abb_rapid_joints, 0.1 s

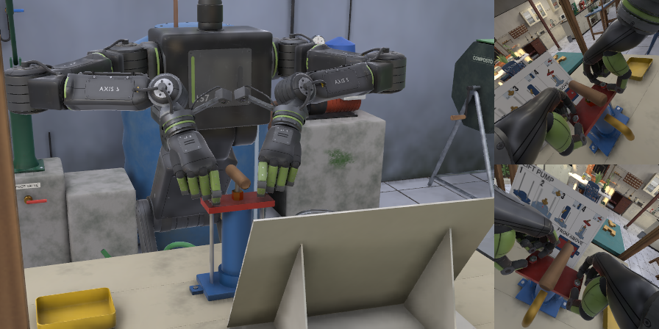R joints 89 52 -87 111 59 -66 71, 529 -167 179, 2 20 -98, 100 -4 1, 10, tips 18 28 106, 18 63 107, 7 44 64, -10 42 57, -22 41 51. L joints 92 20 -92 93 64 -53 57, 532 -68 182, -2 -20 -98, -87 48 -8, 10, tips 18 -29 106, 18 -65 108, 7 -44 73, -10 -40 65, -21 -39 58. Torso joints 406. Base. Camera 1591 -519 612, -89 35 -30, 36 93 1
T_ROB_R: MoveAbsJ [88.6,51.9,-87.5,111.3,59.3,-65.9,71.4], vmax, fine, tool0;
T_ROB_R: g_MoveTo 10.2;
T_ROB_R: Set_thumb [18.1,28.4,105.9];
T_ROB_R: Set_index [18.0,63.1,107.3];
T_ROB_R: Set_middle [6.8,44.2,64.2];
T_ROB_R: Set_ring [-9.9,42.5,56.8];
T_ROB_R: Set_little [-21.8,41.1,51.5];
T_ROB_L: MoveAbsJ [91.5,20.1,-92.1,93.3,64.5,-53.3,56.9], vmax, fine, tool0;
T_ROB_L: g_MoveTo 10.2;
T_ROB_L: Set_thumb [17.5,-29.1,106.5];
T_ROB_L: Set_index [17.7,-64.7,107.6];
T_ROB_L: Set_middle [6.6,-43.9,73.5];
T_ROB_L: Set_ring [-9.7,-40.4,65.2];
T_ROB_L: Set_little [-21.3,-38.9,58.0];
Set_torso [406.0];
Set_base [0.0,0.0,0.0];

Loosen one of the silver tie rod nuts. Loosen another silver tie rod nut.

T_ROB_R: MoveAbsJ [90.2,43.6,-87.2,109.0,57.7,-86.6,98.7], vmax, fine, tool0;
T_ROB_R: g_MoveTo 9.7;
T_ROB_R: Set_thumb [17.5,28.8,106.0];
T_ROB_R: Set_index [18.0,64.2,107.3];
T_ROB_R: Set_middle [6.3,43.9,71.6];
T_ROB_R: Set_ring [-9.9,40.5,62.4];
T_ROB_R: Set_little [-21.3,40.1,55.6];
T_ROB_L: MoveAbsJ [90.3,21.9,-91.2,90.3,75.1,-45.9,34.7], vmax, fine, tool0;
T_ROB_L: g_MoveTo 9.9;
T_ROB_L: Set_thumb [17.5,-28.8,106.7];
T_ROB_L: Set_index [17.7,-64.1,107.6];
T_ROB_L: Set_middle [6.6,-44.0,73.7];
T_ROB_L: Set_ring [-9.7,-40.4,65.3];
T_ROB_L: Set_little [-21.5,-39.2,59.6];
Set_base [0.1,-0.1,0.0];
